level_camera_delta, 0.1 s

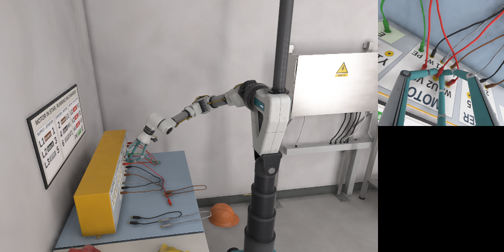R -362 700 1291, -59 81 -7, 13 0 -99, 7, tips 0 -15 199, 6 5 198, -4 5 197. Base. Camera 1675, -1 36 93, 100 3 0

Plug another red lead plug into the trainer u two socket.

R497496498499500501493t500514496i493490496m505489496 B500500500
